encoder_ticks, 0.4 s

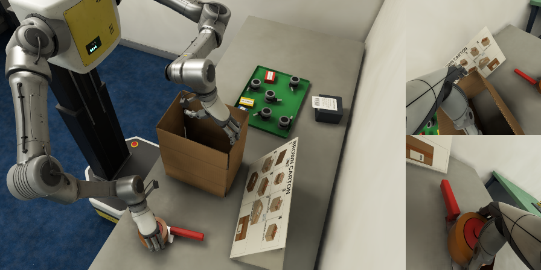R joints 48 60 -114 97 5 -58 145, 516 -408 808, 0 0 -100, 79 -61 0, 104, tips 7 -22 128, 25 112 134, 6 106 136, -11 104 132. L joints 75 16 -66 94 59 -98 88, 601 -113 1154, -34 0 -94, -94 -3 34, 104, tips 6 39 115, 24 -142 111, 6 -143 112, -12 -143 108. Torso joints 918. Base. Camera 871 -700 1992, -26 54 -80, 90 43 -1
2598,2726,747,3152,2110,1387,3697,104,7,-22,128,25,112,134,6,106,136,-11,104,132,2903,2234,1300,3121,2716,936,3053,104,6,39,115,24,-142,111,6,-143,112,-12,-143,108,918,0,0,2048

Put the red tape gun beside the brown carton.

2606,2740,749,3173,2112,1381,3688,88,8,29,132,23,78,137,6,80,133,-11,104,131,2903,2234,1300,3121,2716,936,3053,104,6,40,115,24,-142,112,7,-143,112,-12,-143,108,918,0,0,2048
